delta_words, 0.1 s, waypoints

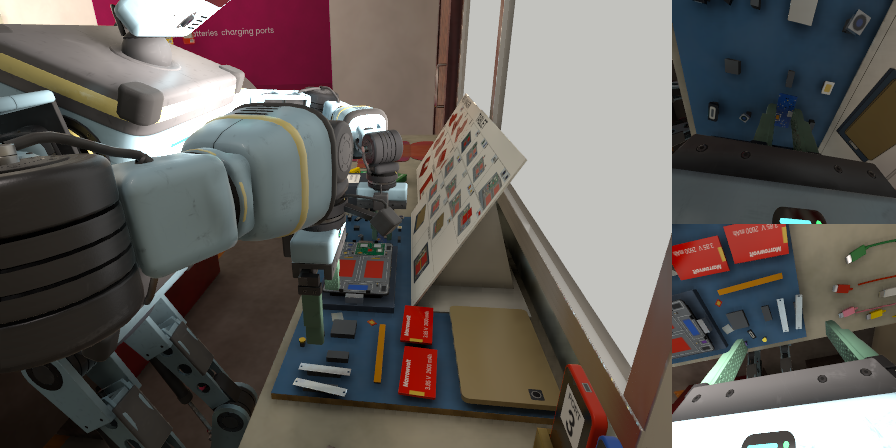R -29 327 480, 0 100 0, -16 0 -99, 110. L 91 436 925, 0 100 0, 98 0 -18, 22. Base. Camera 460, -2 40 92, 100 4 0

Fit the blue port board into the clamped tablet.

R down 1 tipaway 0 L left 1 down 2 tipaway 0 close 5 B500501500
